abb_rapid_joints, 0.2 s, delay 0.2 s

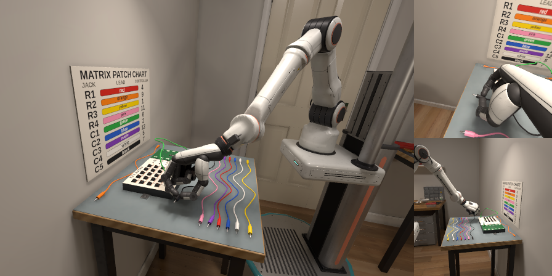R joints -38 34 107 78 -24 -10, 654 401 47, 20 41 -89, 95 -30 8, 0, tips 25 54 154, 27 78 156, 9 64 88, -14 60 79, -31 60 72. Torso joints 516. Base. Camera 587 861 413, 0 -94 -34, -100 -3 9
MoveAbsJ [-37.7,33.8,107.4,78.1,-23.7,-9.6], vmax, fine, tool0;
g_MoveTo 0.0;
Set_thumb [25.2,54.1,154.4];
Set_index [27.2,78.5,156.2];
Set_middle [9.5,63.7,88.5];
Set_ring [-14.4,60.1,79.3];
Set_little [-31.3,59.6,72.1];
Set_torso [516.2];
Set_base [0.0,0.0,0.0];

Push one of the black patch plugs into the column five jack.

MoveAbsJ [-35.2,26.4,112.2,64.7,-25.1,-18.3], vmax, fine, tool0;
Set_thumb [28.3,74.2,143.4];
Set_index [30.1,60.4,145.7];
Set_middle [9.5,63.7,88.3];
Set_ring [-14.7,60.4,78.9];
Set_little [-30.8,59.6,72.2];
Set_base [0.0,0.1,0.0];
